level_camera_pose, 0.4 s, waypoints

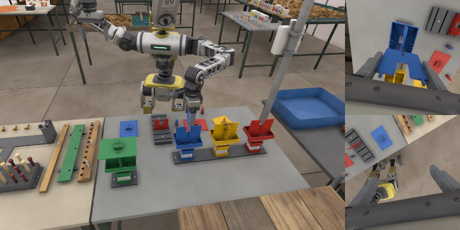R -379 334 1047, 0 100 0, -99 0 12, 110. L 93 574 729, 0 100 1, -15 -1 99, 81. Base. Camera 1651, 2 61 79, 100 -3 0
R405584512500600500401500512110 L523644432500600501485499599081 B500500500

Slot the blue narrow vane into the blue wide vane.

R405583512500600500401500512110 L524651432500600500484500599071
